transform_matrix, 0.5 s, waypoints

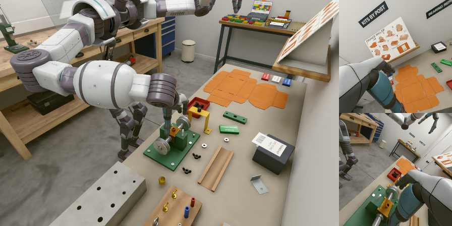R 655 -466 149, 4 5 -100, 5 100 6, 119, tips 22 -13 152, 33 127 154, 9 125 155. L 659 164 462, 0 0 -100, -100 0 0, 119, tips 22 14 152, 30 -130 154, 6 -130 154. Base. Camera 875 -1007 656, -32 71 -63, 91 42 0
right matrix: -0.998 0.048 0.039 0.655 0.050 0.997 0.053 -0.466 -0.036 0.055 -0.998 0.149; gripper: 0.119; thumb: 0.022 -0.013 0.152; index: 0.033 0.127 0.154; middle: 0.009 0.125 0.155
left matrix: 0.000 -1.000 0.001 0.659 -1.000 0.000 -0.005 0.164 0.005 -0.001 -1.000 0.462; gripper: 0.119; thumb: 0.022 0.014 0.152; index: 0.030 -0.130 0.154; middle: 0.006 -0.130 0.154
base: 0.000 0.000 0.000

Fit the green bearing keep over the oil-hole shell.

right matrix: -0.998 0.057 0.040 0.664 0.059 0.997 0.053 -0.453 -0.036 0.055 -0.998 0.160; gripper: 0.102; thumb: 0.022 -0.002 0.154; index: 0.033 0.118 0.155; middle: 0.009 0.116 0.155
left matrix: 0.000 -1.000 0.000 0.659 -1.000 0.000 -0.005 0.164 0.005 0.000 -1.000 0.462
